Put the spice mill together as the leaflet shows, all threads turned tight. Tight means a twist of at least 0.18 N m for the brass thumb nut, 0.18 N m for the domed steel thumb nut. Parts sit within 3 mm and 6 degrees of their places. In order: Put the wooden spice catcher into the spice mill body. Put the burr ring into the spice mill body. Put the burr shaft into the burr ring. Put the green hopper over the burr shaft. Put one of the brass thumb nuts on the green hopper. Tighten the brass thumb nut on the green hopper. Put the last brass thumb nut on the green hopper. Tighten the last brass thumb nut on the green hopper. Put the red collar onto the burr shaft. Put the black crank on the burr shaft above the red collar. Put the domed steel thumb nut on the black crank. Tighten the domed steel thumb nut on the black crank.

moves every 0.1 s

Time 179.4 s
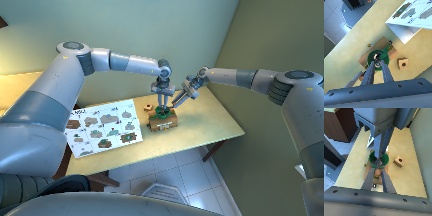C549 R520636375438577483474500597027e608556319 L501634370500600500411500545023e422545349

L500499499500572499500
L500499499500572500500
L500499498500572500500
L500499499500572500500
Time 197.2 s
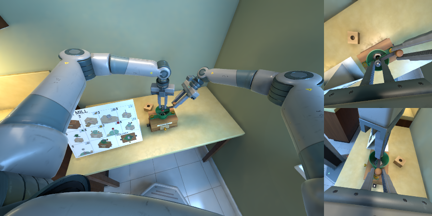C549 R520636375438577483474500597027e608557319 L502635369500600500599500489024e420551349

hold
hold
R500499499500500500523 L500499499501500500526
hold
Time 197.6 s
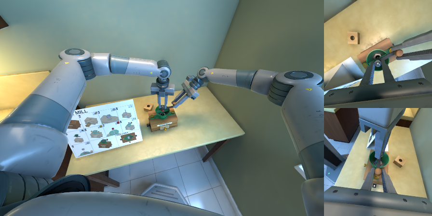C549 R520636375438577483474500597028e608557319 L502635370500600500599500488041e420551349

hold
R500499498
L500492499
L500481499
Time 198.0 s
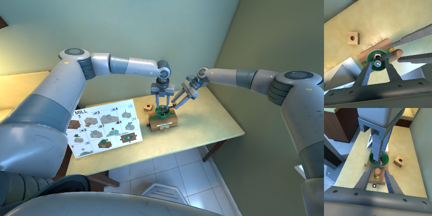C549 R520636375438577483474500597050e608557319 L501634369500600500599500488050e420551349

R503494499 L496470497
R509487501 L489465492
R515479503 L479467484
R519475504 L467473476
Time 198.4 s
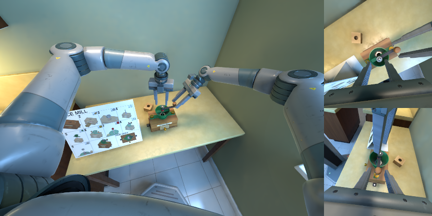C549 R522633375438577483474500597050e609555318 L498624368500600501599500488050e416545347

R520474504 L459480470
R520474504 L454484468
R519475504 L456486469
R519476504 L462488473e465493484
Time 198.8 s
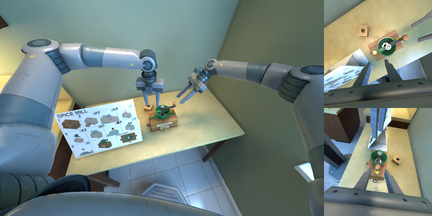C549 R529624377438577483474500597050e613550317 L484618358500600501599500488050e401542342

R515481502 L473491480e476494488
hold
R504495500 L495497495
hold
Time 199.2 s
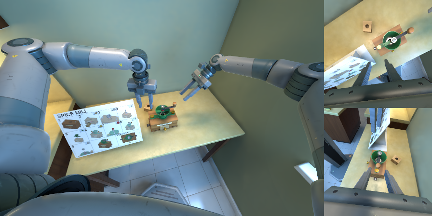C549 R533620378438577483474500597050e614548316 L478616353500600501599500488050e394540339

hold
hold
R500498498
hold
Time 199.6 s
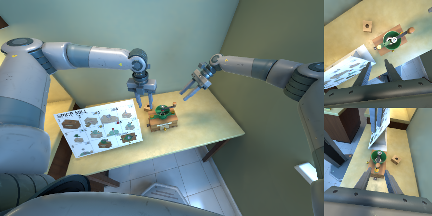C549 R533620378438577483474500597050e614548316 L477616353500600500599500488050e394540339

hold
hold
hold
hold
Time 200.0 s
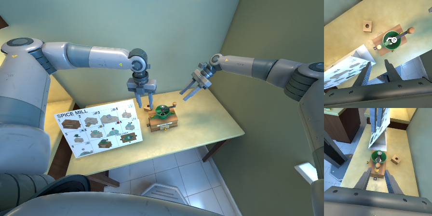C549 R533620378438577483474500597050e614548316 L477616353500600500599500488050e394540339

hold
hold
hold
hold
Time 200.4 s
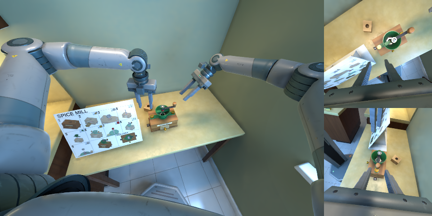C549 R533620378438577483474500597050e614548316 L477616353500600500599500488050e394540339

done
